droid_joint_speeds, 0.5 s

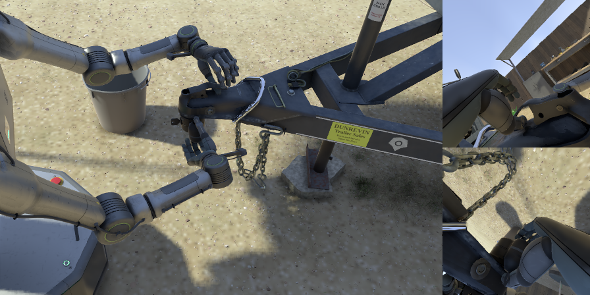R joints 33 -6 64 64 -82 95, 655 114 409, -7 96 26, 6 26 -96, 86, tips 18 4 148, 25 108 149, 5 108 149, -15 109 145, -33 110 129. L joints 40 22 63 110 -76 -77, 743 145 547, 17 -81 -57, -11 56 -82, 46, tips 18 -24 148, 25 -87 149, 5 -87 149, -15 -89 145, -33 -91 130. Torso joints 288. Camera 327 -972 1462, 25 66 -71, 94 -33 3

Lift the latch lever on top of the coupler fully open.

[0.00, 0.00, 0.00, 0.00, 0.00, 0.00, 0.33, 0.000, 0.010, 0.000, 0.000, -0.009, 0.000, 0.000, -0.010, 0.000, 0.000, -0.010, 0.000, 0.000, -0.009, 0.002, 0.00, 0.00, 0.00, 0.00, 0.00, 0.00, 0.60, 0.000, 0.000, 0.000, 0.000, 0.000, 0.000, 0.000, 0.000, 0.000, 0.000, 0.000, 0.000, 0.000, 0.000, 0.000, 0.000]
